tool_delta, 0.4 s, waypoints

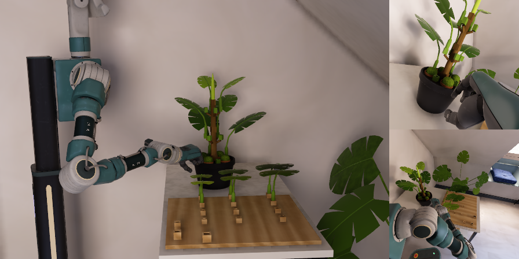R -13 480 1800, 27 80 53, 69 -55 47, 15, tips 15 26 124, 15 68 126, 6 44 74, -10 40 66, -21 39 60. Base. Camera 594, 0 19 98, 100 2 0

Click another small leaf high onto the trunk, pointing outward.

R516450513509513530501t500500500i500500500m500500500r500500500l500500500 B500500500
